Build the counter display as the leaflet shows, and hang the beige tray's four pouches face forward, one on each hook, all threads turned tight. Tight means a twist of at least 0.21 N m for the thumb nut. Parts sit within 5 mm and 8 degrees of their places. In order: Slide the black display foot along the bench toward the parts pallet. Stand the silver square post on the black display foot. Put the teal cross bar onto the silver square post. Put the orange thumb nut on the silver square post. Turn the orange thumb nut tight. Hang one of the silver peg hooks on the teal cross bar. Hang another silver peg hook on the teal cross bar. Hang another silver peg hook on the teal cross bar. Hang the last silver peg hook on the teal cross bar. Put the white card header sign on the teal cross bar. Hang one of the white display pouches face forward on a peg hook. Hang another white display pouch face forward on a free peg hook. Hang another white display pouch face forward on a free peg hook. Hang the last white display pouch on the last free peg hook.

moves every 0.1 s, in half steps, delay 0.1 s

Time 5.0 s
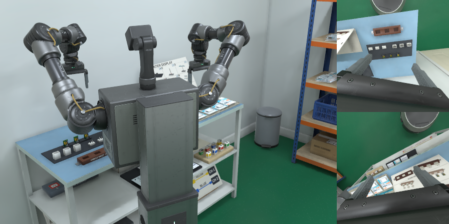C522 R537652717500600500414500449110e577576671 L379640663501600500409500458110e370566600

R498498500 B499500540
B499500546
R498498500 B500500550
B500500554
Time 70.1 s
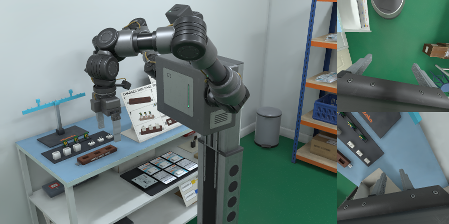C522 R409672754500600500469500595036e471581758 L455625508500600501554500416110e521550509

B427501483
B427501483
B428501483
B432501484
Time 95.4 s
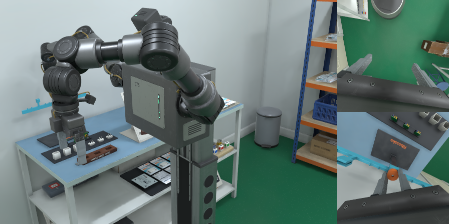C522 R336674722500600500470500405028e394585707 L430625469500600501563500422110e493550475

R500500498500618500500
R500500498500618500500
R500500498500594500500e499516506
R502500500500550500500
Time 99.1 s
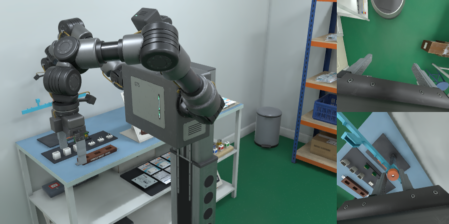C522 R336674722500600500449500586034e381569683 L430625469500600501563500422110e493550475

R500498500498384500500
R500498500498384500500
R500500500500392502500
R500500500500428502500
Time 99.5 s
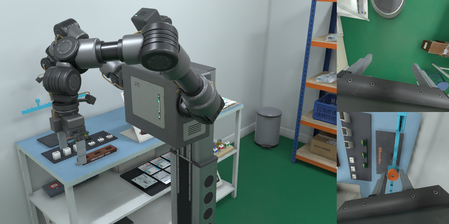C522 R336674722500600500403500524034e376571679 L430625469500600501563500422110e493550475

R502500500500470500500
hold
R500500500500500500465
hold
hold
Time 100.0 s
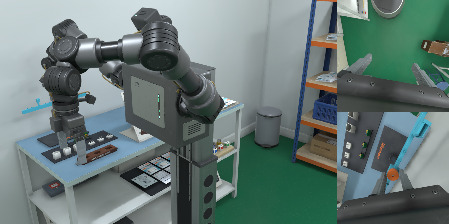C522 R336674722500600500401500510034e376571678 L430625469500600501563500422110e493550475

hold
hold
hold
R502500500500508500500
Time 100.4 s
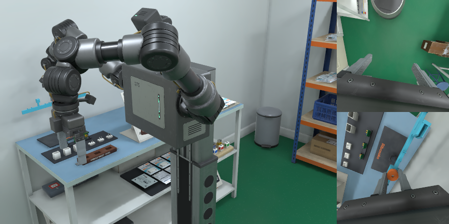C522 R336674722500600500401500510028e376571678 L430625469500600501563500422110e493550475

R500500500500546500500e505498505
R500500500500588500500
R500500500500612500500
R502500500500618500500
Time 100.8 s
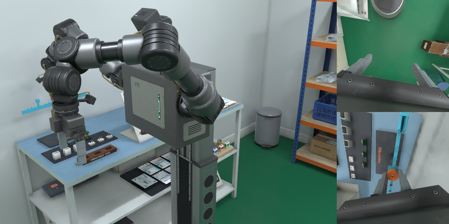C522 R336674722500600500418500557028e378570680 L430625469500600501563500422110e493550475

R502500500500616500500
R500500500500618500500
R500500500500618500500
R500500500500618500500
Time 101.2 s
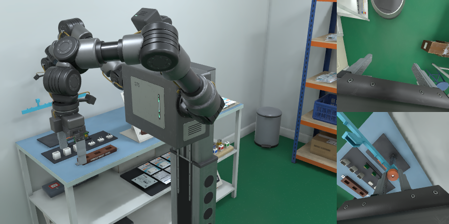C522 R336674722500600500486500599028e383569686 L430625469500600501563500422110e493550475

R500500500500618500500
R500500500500616500500
R500500500500616500500
R500500500500616500500e515508522
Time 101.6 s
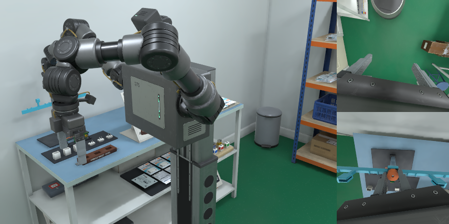C522 R336674722500600500563500578028e387570692 L430625469500600501563500422110e493550475

R500500500500618500500
R500500500500618500500
R500500500500618500500
R500500500500616500500
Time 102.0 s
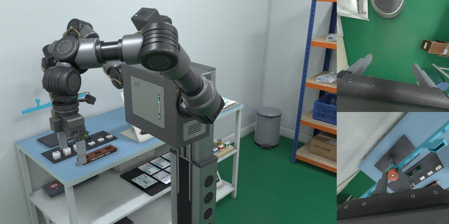C522 R336674722500600500600500506028e390573697 L430625469500600501563500422110e493550475

R500500500500616500500
R500500500500618500500
R502500500500618500500
R500500500500616500500
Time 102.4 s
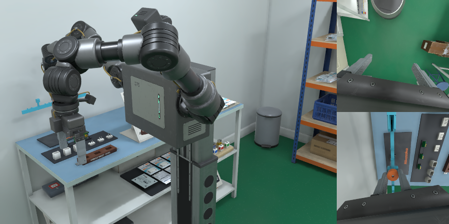C522 R336675722500600500572500431028e392578702 L430625469500600501563500422110e493550475

R500500500500616500500e506524516
R500500500500618500500
R502500500500618500500
R500500500500618500500
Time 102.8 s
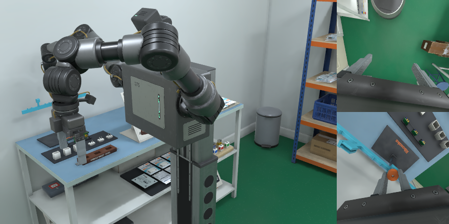C522 R336675722500600500498500400028e394583706 L430625469500600501563500422110e493550475

R500500500500616500500
R500500500500618500500
R500500498500618500500
R500500500500610500500
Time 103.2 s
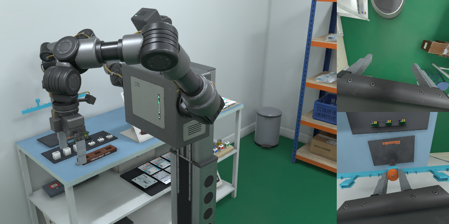C522 R336675722500600500426500433028e394590708 L430625469500600501563500422110e493550475

R502500500500572500500
hold
hold
R500500498
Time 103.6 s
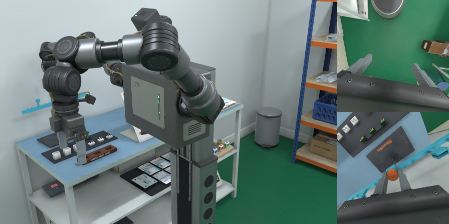C522 R336675722500600500408500460028e395592709 L430625469500600501563500422110e493550475

hold
R500500500500500500510
R500500500500500500506
hold
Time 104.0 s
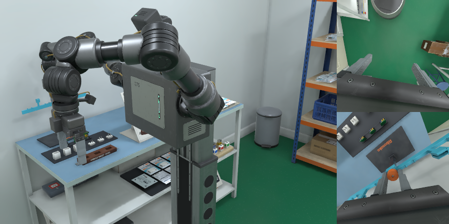C522 R336675722500600500408500460038e395592709 L430625469500600501563500422110e493550475

hold
R500498500500476500500
R502498500500432500500e498474491
R502498500500398500500
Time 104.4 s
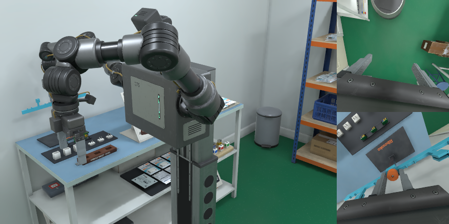C522 R336675722500600500418500442034e394590709 L430625469500600501563500422110e493550475

R502500499500384500500
R500500498500382500500
R500498500500382500500
R500498500500382500500
